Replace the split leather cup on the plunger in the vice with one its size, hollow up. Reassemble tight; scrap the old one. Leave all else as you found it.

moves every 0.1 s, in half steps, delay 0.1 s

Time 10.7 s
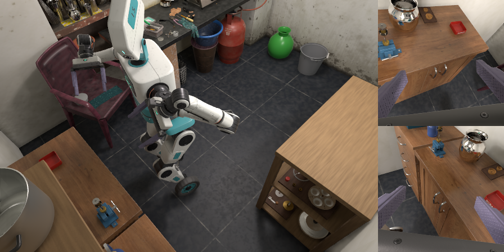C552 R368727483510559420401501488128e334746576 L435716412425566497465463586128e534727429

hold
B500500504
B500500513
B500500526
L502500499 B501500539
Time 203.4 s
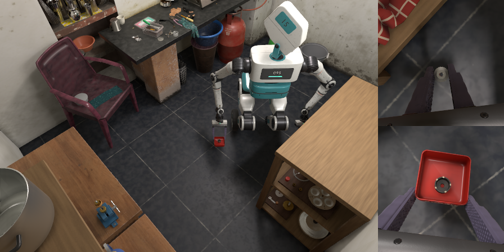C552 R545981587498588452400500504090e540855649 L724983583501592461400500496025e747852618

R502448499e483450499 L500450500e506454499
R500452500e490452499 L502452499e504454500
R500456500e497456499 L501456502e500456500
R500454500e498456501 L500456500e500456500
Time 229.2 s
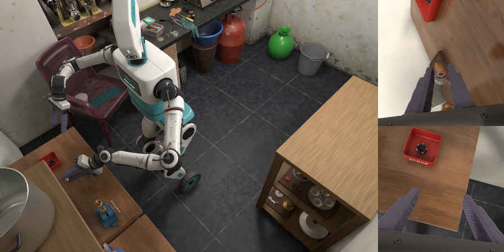C552 R313770465470589466424500565082e319739556 L338782395413545482546588496026e470743393

L503510498434538479500
L502512499434538479500
L503514498436540478500
L503518498436540478500
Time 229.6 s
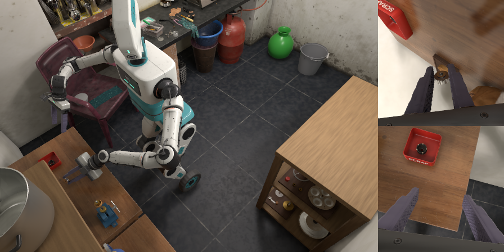C552 R313770465470589466424500565082e319739556 L338784394415549482550565442026e468734391

L504520495437540479500
L502522496438540481500e478458499
L502528496448534482500e479474501
L501532495460526487500e485502502
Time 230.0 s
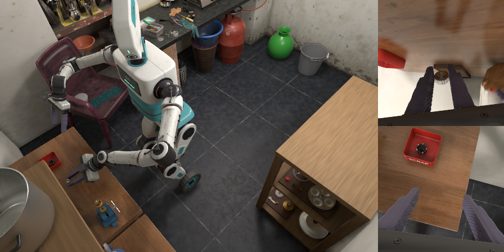C552 R313770465470589466424500565082e319739556 L339788393418554483533521408026e464725390

L502536499479514492500e492522502
L502534499492506498500e501528502
L502518499e501522502
L500506500500500500500e503512501
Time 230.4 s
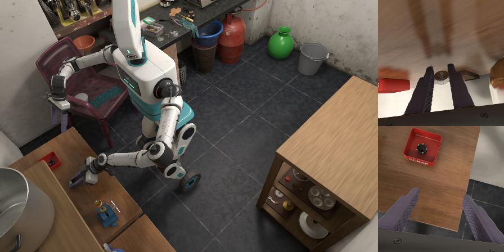C552 R313770465470589466424500565082e319739556 L339796393419556483521500402026e462728391

Le500500500
hold
hold
hold
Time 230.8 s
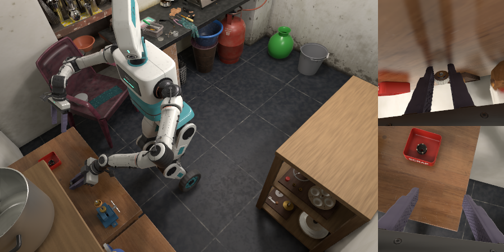C552 R313770465470589466424500565082e319739556 L339796393419556483521500402026e462729391

L500500500500500500518
hold
hold
hold
hold
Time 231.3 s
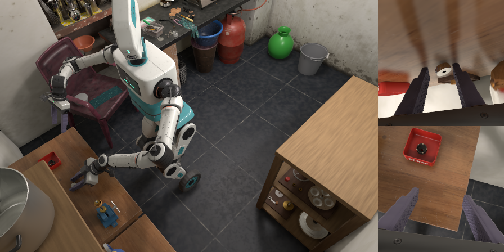C552 R313770465470589466424500565082e319739556 L339796393419556483521500402044e462729391

hold
hold
hold
hold
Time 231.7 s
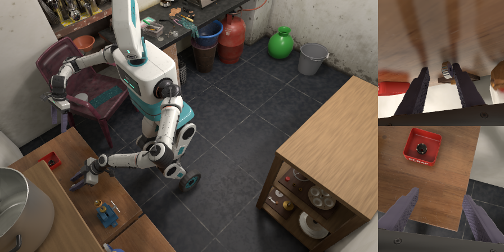C552 R313770465470589466424500565082e319739556 L339796393419556483521500402044e462729391

hold
hold
L502494496500496500500
L504488495500490500500
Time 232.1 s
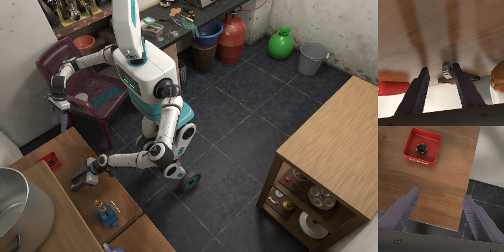C552 R313770465470589466424500565082e319739556 L339796393419556482521500402044e462729391

L506484499500484500500
L505486501500476500500
L507486503500474500500
L508486505500476500500
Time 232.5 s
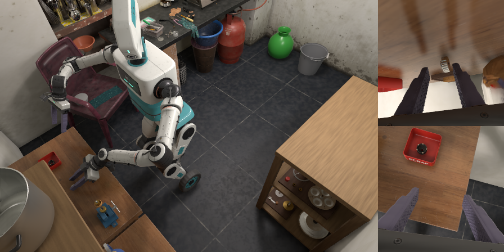C552 R313770465470589466424500565082e319739556 L341793392422556471535500406044e461730391

L501488506500484500500
L496496509
L493500511500498500500
L492500514
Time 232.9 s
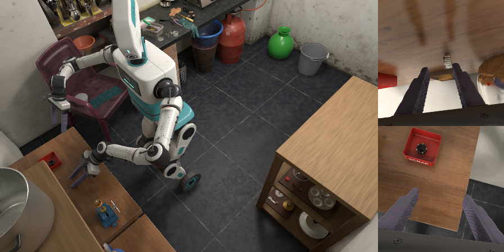C552 R313770465470589466424500565082e319739556 L341791394426556464544500410044e458731392

L492500514
L493502511
L495502508
hold
